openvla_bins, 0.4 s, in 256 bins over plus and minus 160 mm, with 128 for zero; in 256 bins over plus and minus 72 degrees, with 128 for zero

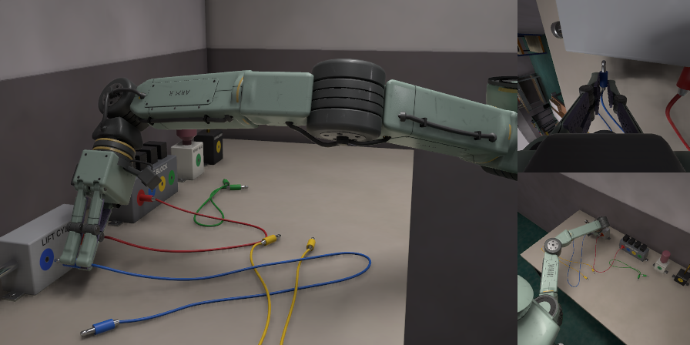R -251 118 783, -17 91 -37, 22 40 89, 11. Base. Camera 380, 0 -96 -28

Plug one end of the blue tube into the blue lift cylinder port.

126 128 129 128 128 128 0 128 128 128
